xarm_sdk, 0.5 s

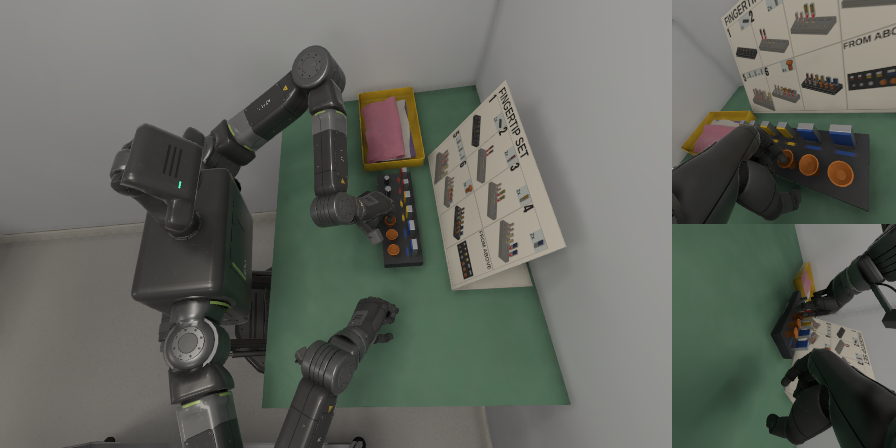R 412 -198 87, 56 -9 -82, 16 99 0, 25, tips 15 19 125, 15 75 126, 6 43 74, -10 40 66, -21 40 59. L 438 50 75, 8 -6 -99, -78 -63 -2, 24, tips 15 -19 125, 15 -73 125, 6 -43 74, -10 -41 66, -22 -39 59. Base. Camera 394 -324 846, -9 46 -89, 99 -9 -14
right.set_servo_cartesian([412.5, -198.4, 87.3, -179.9, 34.9, 170.7])
right.set_gripper_position(224)
right.move_thumb(15.1, 18.7, 124.7)
right.move_index(14.9, 75.0, 125.8)
right.move_middle(6.4, 43.0, 74.3)
right.move_ring(-9.6, 39.9, 65.8)
right.move_little(-21.1, 39.5, 59.2)
left.set_servo_cartesian([438.1, 49.7, 74.9, -178.9, -5.7, -51.3])
left.set_gripper_position(211)
left.move_thumb(14.8, -19.3, 124.6)
left.move_index(15.0, -73.0, 125.4)
left.move_middle(6.3, -43.2, 74.0)
left.move_ring(-10.3, -40.7, 65.5)
left.move_little(-21.6, -38.9, 59.4)
base.move(0.0, 0.0, 0.0)

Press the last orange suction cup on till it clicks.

right.set_servo_cartesian([412.4, -198.6, 87.5, -179.8, 34.9, 170.8])
right.set_gripper_position(227)
right.move_thumb(14.8, 18.5, 124.7)
right.move_index(14.9, 74.9, 125.7)
right.move_middle(6.4, 43.1, 74.5)
right.move_ring(-9.6, 39.8, 65.8)
right.move_little(-21.8, 39.7, 59.1)
left.set_servo_cartesian([436.3, 49.1, 62.5, -179.9, -5.0, -51.2])
left.set_gripper_position(220)
left.move_thumb(14.6, -19.3, 124.7)
left.move_index(15.0, -76.0, 125.5)
left.move_middle(6.2, -43.2, 73.4)
left.move_ring(-10.4, -40.6, 64.8)
left.move_little(-21.4, -38.9, 59.5)
base.move(0.1, -0.1, 0.0)
